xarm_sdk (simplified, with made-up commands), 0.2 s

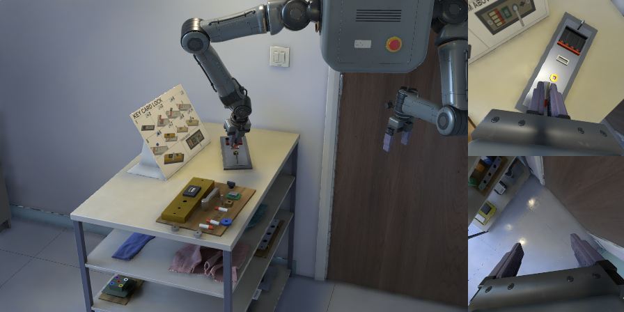R 235 -175 107, 9 7 -99, 63 -78 1, 94. L 261 469 89, 40 19 -90, 43 -90 0, 12. Base. Camera -1853 307 1040, 90 7 -43, 7 -100 -1
right.set_servo_cartesian([235.4, -175.4, 106.7, 179.5, -6.6, 39.1])
right.set_gripper_position(850)
left.set_servo_cartesian([260.9, 468.5, 89.5, 179.7, -26.3, 25.9])
left.set_gripper_position(113)
base.move(0.0, 0.0, 0.0)

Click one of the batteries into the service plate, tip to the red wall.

right.set_servo_cartesian([235.1, -175.4, 106.6, 179.5, -6.6, 39.1])
left.set_servo_cartesian([313.8, 464.7, 89.4, 179.5, -27.0, 20.4])
left.set_gripper_position(90)
base.move(0.0, -0.1, 0.0)
